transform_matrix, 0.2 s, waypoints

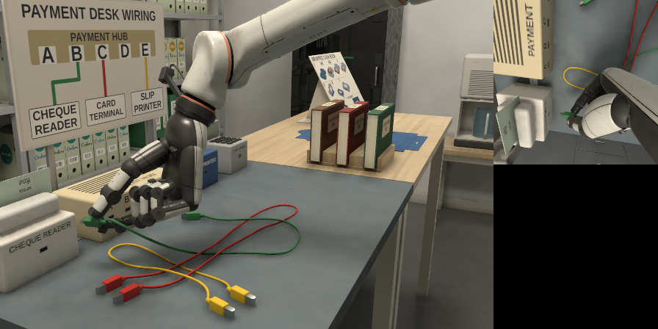R 789 325 958, 28 88 -38, -6 -38 -92, 0, tips 23 62 175, 23 89 178, 9 64 89, -14 61 79, -31 59 72. Base. Camera 172 680 1223, 65 -71 -27, -74 -68 0
matrix: 0.958 -0.059 0.280 0.789 -0.281 -0.380 0.881 0.325 0.054 -0.923 -0.381 0.958; gripper: 0.000; thumb: 0.023 0.062 0.175; index: 0.023 0.089 0.178; middle: 0.009 0.064 0.089; ring: -0.014 0.061 0.079; little: -0.031 0.059 0.072
base: 0.000 0.000 0.000

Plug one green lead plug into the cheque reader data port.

matrix: 0.921 -0.230 0.313 0.793 -0.352 -0.150 0.924 0.364 -0.166 -0.961 -0.219 0.942; thumb: 0.024 0.082 0.167; index: 0.026 0.067 0.170; middle: 0.009 0.063 0.089; ring: -0.015 0.061 0.079; little: -0.030 0.059 0.073
